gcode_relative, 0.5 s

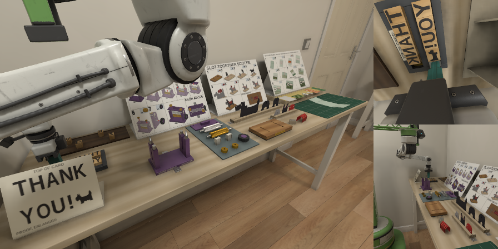R 607 315 39, 0 0 -100, -100 7 0, 0. Base. Camera 9 172 414, 76 -46 -46, -54 -84 -4

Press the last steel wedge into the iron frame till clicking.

G91 G1 X0.5 Y0.4 Z41.0 A1.6 B-1.3 C0.9 S39.0
